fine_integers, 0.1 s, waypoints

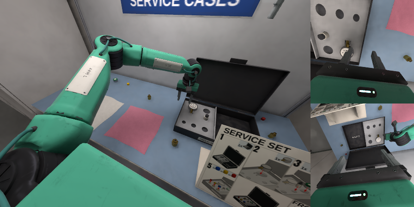R 615 -154 555, 0 0 -100, 0 100 0, 110. L 650 85 141, 1 0 -100, -1 100 0, 58. Base. Head 26 43. Camera 131 36 570, 66 32 -69, 43 -90 0
61522,-15400,55482,-1,-31399,0,11000,65015,8515,14072,-190,31311,-13,5796,0,0,0,4490,7514

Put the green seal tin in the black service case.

61514,-15435,55479,-2,-31408,7,11000,65088,10992,14011,-187,31364,76,5791,0,2,0,4487,7527
